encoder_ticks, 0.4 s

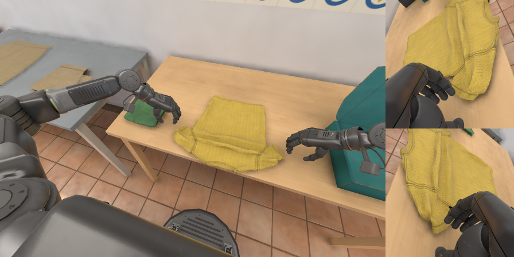R joints 64 66 -71 103 101 -56 -43, 438 -249 73, 0 0 -100, 33 94 0, 38, tips 15 20 124, 21 73 125, 4 73 125, -12 74 122, -28 76 109. L joints 65 67 -72 102 103 -56 -45, 437 259 73, 0 0 -100, -33 94 0, 37, tips 15 -21 124, 21 -73 125, 4 -73 125, -12 -73 121, -28 -75 109. Torso joints 285. Base. Head 18 51. Camera 86 24 566, 56 20 -80, 32 -95 -1
2777,2794,1242,3219,3202,1409,1559,38,15,20,124,21,73,125,4,73,125,-12,74,122,-28,76,109,2788,2807,1226,3213,3219,1410,1539,37,15,-21,124,21,-73,125,4,-73,125,-12,-73,121,-28,-75,109,285,0,0,2048,2258,2627

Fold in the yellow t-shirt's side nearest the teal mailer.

2794,2812,1252,3242,3183,1409,1630,38,15,20,124,21,73,125,4,74,125,-12,74,121,-27,76,109,2807,2821,1237,3231,3202,1407,1607,37,15,-21,124,21,-74,125,4,-73,125,-12,-73,121,-28,-75,109,285,0,0,2048,2258,2627
